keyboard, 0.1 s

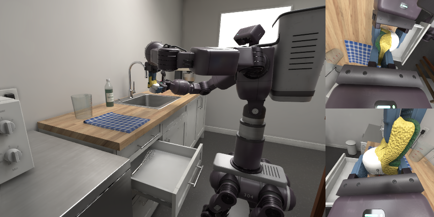R -58 167 1142, -46 -1 -89, -82 -38 43, 63. L -70 103 1145, -7 98 18, 89 15 -43, 11. Camera 643, 0 26 96, 100 -1 0

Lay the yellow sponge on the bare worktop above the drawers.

R> d1 x10 L> a2 r1 w1 x5
